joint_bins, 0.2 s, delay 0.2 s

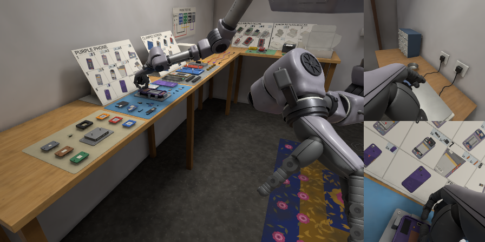R joints 5 34 65 6 -47 56, 449 -629 28, 5 3 -100, 58 -81 0, 0, tips 15 36 109, 22 58 110, 5 44 74, -11 40 66, -27 38 59. L joints -9 3 116 -46 -91 126, 386 430 206, 60 28 -75, 47 -88 5, 96, tips 15 12 123, 26 -105 124, 5 -106 125, -16 -106 122, -40 -102 103. Torso joints 781. Base. Camera 609 565 457, -28 -83 -48, -95 32 -1

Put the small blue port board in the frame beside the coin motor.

110 122 155 97 126 158 4 128 126 128 128 128 128 128 128 128 128 128 128 128 128 128 128 128 128 128 128 128 255 128 128 128 128 128 128 128 128 128 128 128 128 128 128 128 128 128 128 128
